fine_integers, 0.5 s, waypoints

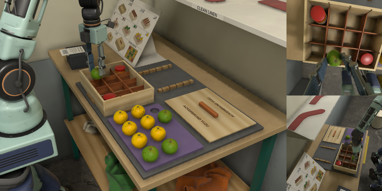R 370 285 132, 1 -1 -100, 38 -93 1, 47. Base. Camera 3 -767 700, 41 74 -54, 87 -48 0
37043,28508,13209,30758,6004,72,4748,0,0,0

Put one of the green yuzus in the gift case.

36689,29176,10918,30862,5885,15,4495,-4,8,3
